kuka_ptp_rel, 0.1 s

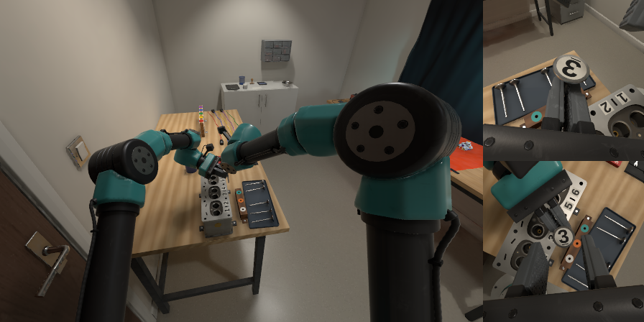R joints -29 34 106 -48 18 -161, 662 42 292, 50 31 -81, 70 -69 17, 41. L joints -3 55 64 49 84 51, 696 64 211, -27 -90 -33, -91 35 -23, 5. Camera 58 -1 737, 81 -1 -59, -1 -100 0

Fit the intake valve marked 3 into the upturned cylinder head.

R: PTP_REL {A1 0.13, A2 0.62, A3 -0.27, A4 -0.71, A5 -0.29, A6 0.65}
R: GRIP(38.8)
L: GRIP(0.0)
